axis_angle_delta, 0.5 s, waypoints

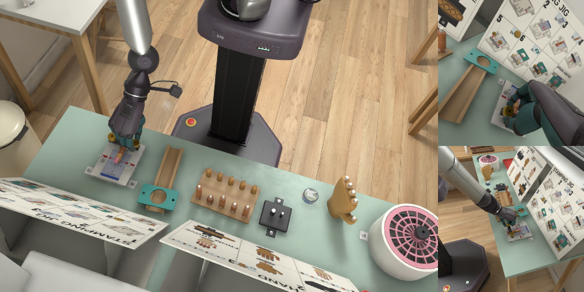R 419 -181 54, 0 0 -100, 99 -10 0, 9, tips 12 30 124, 18 64 125, 6 45 70, -10 42 62, -22 41 56. Base. Camera 909 142 942, -53 -10 -84, -29 95 7

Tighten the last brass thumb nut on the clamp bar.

position: 0.0 0.0 0.0; gripper: 1.7; thumb: -0.2 -0.5 0.0; index: 0.2 0.5 0.0; ring: 0.0 0.0 0.0; little: 0.0 0.0 0.0
base: 0.0 0.0 0.0
